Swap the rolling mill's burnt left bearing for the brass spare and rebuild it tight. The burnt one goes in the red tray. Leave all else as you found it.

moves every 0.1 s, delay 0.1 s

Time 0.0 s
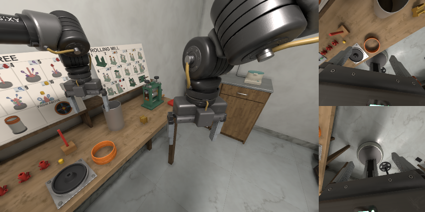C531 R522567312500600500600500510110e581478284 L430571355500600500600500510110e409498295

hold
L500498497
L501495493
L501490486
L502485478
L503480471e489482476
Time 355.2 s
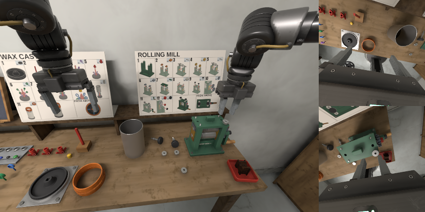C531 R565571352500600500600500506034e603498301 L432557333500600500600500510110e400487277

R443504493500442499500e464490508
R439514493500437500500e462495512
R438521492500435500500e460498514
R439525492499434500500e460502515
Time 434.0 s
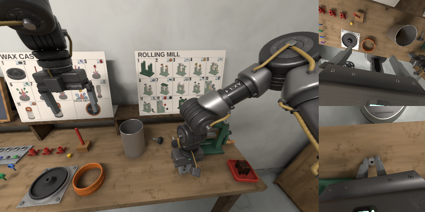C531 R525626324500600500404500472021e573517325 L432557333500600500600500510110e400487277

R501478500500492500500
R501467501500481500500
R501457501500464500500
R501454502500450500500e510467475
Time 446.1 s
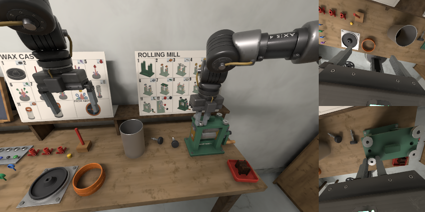C531 R542584350500600500599500511022e592504312 L432557333500600500600500510110e400487277

hold
R500500500500500500512
hold
hold
hold
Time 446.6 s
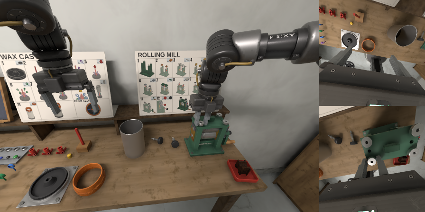C531 R542584350500600500600500510034e592504312 L432557333500600500600500510110e400487277

R500499500500495500500
R500499499500475500500e497494496
R500500499500452500500
R500500499500437500500e495490493
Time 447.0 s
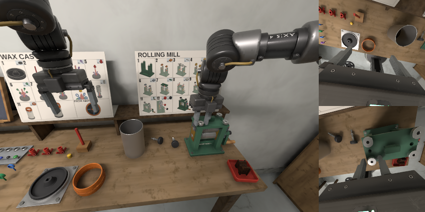C531 R542583350500600500595500530034e591502311 L432557333500600500600500510110e400487277

R500500500500433500500
R500499500500433500500
R500500500500434500500e495492494
R501500500500433500500e498496497
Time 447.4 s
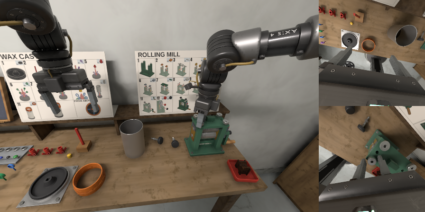C531 R542583349500600500537500593034e589499309 L432557333500600500600500510110e400487277

R500500500500433500500
R500500500500433500500e500500501
R500500500501434500500e500501501
R500500500500433500500
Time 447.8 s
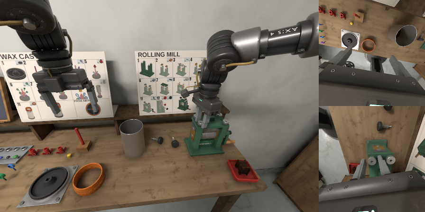C531 R542584350500600500461500592034e589498308 L432557333500600500600500510110e400487277

R500500500500433500500e500501501
R500499500500433500500
R500500500500433500500
R500500500500433500500e501501500
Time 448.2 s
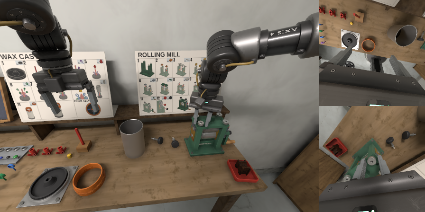C531 R542584350500600500404500526034e589499308 L432557333500600500600500510110e400487277

R500500500500433500500
R500500500500433500500e503503501
R500500500500433500500
R500499499500433500500
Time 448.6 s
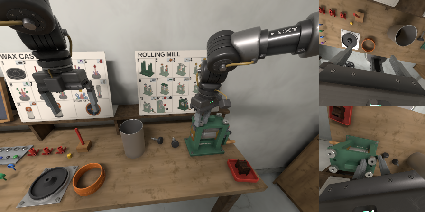C531 R543583350500600500419500441034e589498308 L432557333500600500600500510110e400487277

R500499500500434500500e501501501
R500499500500433500500
R500501500500437500478
R500501500500458500500e500500500
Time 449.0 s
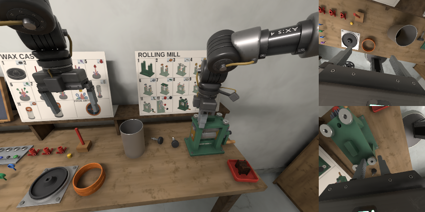C531 R542583350500600500496500400034e589499308 L432557333500600500600500510110e400487277

R500500499
R500499500500497500500
R500499500500504500500
R500499500500525500500
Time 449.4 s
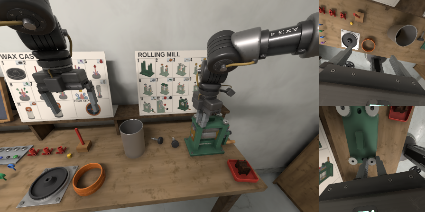C531 R542584349500600500533500405023e589498308 L432557333500600500600500510110e400487277

R500499500500548500500
R500499500500563500500
R500499500500566500500
R500499500500567500500e504507504
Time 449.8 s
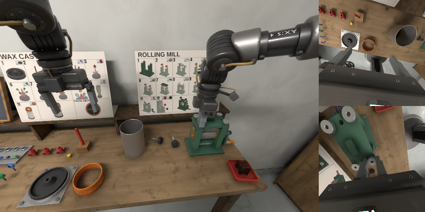C531 R542584349500600500481500402022e590501310 L432557333500600500600500510110e400487277

R500499500500567500500e501501500
R500499500500567500500e499498498
R500499500500567500500
R500499500500566500500e500498499
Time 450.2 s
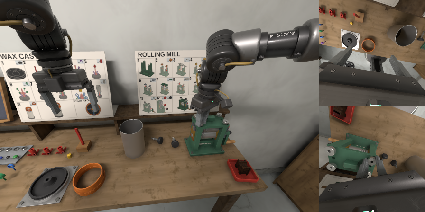C531 R542583350500600500411500454022e591502311 L432557333500600500600500510110e400487277

R500499500500566500500
R500499500500567500500e500500500
R500499500501568500500e500498498
R500499500501568500500
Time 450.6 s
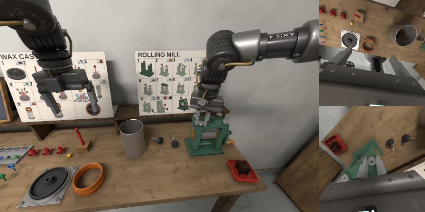C531 R542584350500600500408500540022e591503311 L432557333500600500600500510110e400487277

R500499500500567500500e500500500
R500499500500567500500e499498498
R500499500500566500500
R500499500500567500500e500499500
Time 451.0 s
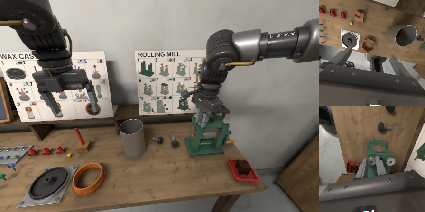C531 R542584349500600500475500597022e591502311 L432557333500600500600500510110e400487277

R500499500500567500500e500498499
R500499500500567500500
R500499500500566500500e499498498
R500499500500567500500e499497498
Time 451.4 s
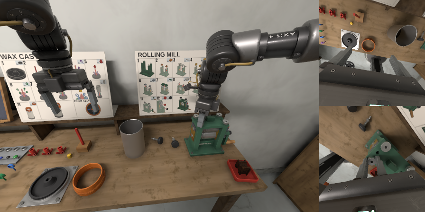C531 R542584350500600500560500580022e591503311 L432557333500600500600500510110e400487277

R500499500500563500500
R500499500500542500500
hold
hold
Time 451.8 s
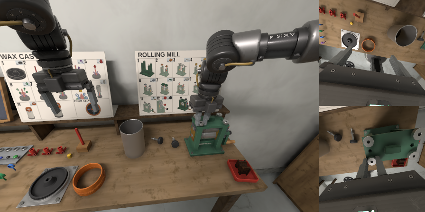C531 R542584349500600500599500513022e591503312 L432557333500600500600500510110e400487277

hold
R500499500500500500511
hold
hold
hold
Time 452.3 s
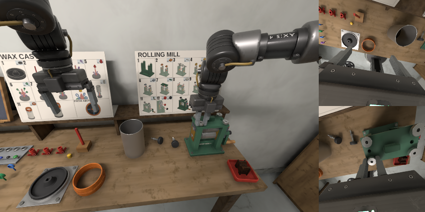C531 R542584349500600500599500510024e591504312 L432557333500600500600500510110e400487277

R500500500500496500500
R500500500500475500500
R500500500500452500500e496492495
R500500499500437500500
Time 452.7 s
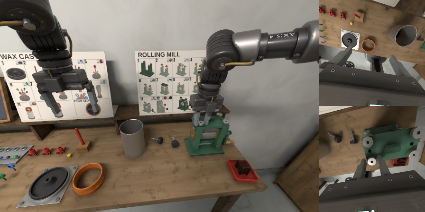C531 R542584350500600500598500521033e591503311 L432557333500600500600500510110e400487277

R500500499500433500500
R500500500500433500500e495491493
R500500501500433500500
R500499500500434500500e498496497
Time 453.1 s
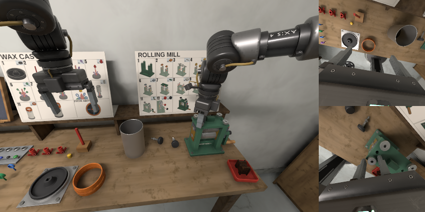C531 R542584350500600500547500588033e590500309 L432557333500600500600500510110e400487277

R500499499500434500500
R500500500500433500500e502502502
R501500500500433500500
R500500500500432500500
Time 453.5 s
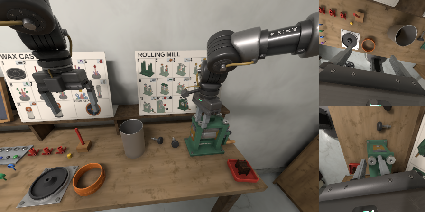C531 R542584350500600500461500592033e589499308 L432557333500600500600500510110e400487277

R500500500500433500500e501501500
R499500500500433500500
R500500500500434500500e502502501
R501500500500433500500
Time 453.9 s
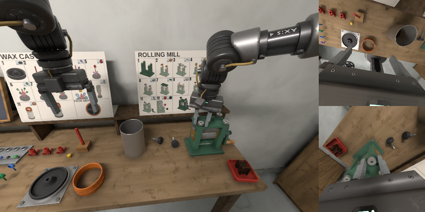C531 R542584350500600500404500526033e589499309 L432557333500600500600500510110e400487277

R500500500500433500500
R500500500500433500500e502502501
R499499499500433500500
R500500500500434500500e502502501
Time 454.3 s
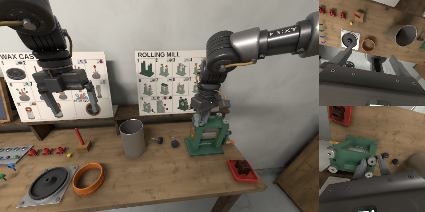C531 R542584350500600500420500441033e588498308 L432557333500600500600500510110e400487277

R501500500500433500500e501500500
R500500500500433500500
R500500500500433500500e501501500
R500500500500433500500
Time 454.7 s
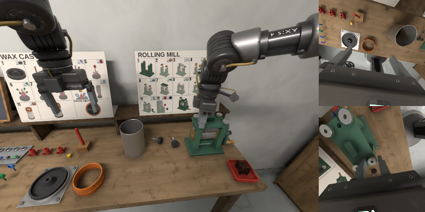C531 R542584350500600500495500400033e589499308 L432557333500600500600500510110e400487277

R500500500499433500500
R500499500500433500500
R500499499500436500478
R500499499500457500500
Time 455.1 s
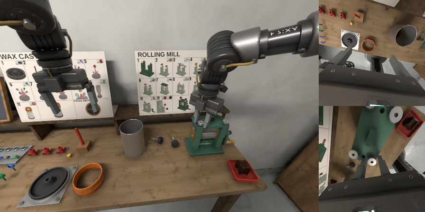C531 R542584350500600500582500443033e588496307 L432557333500600500600500510110e400487277

hold
hold
R500500500500500500500
hold
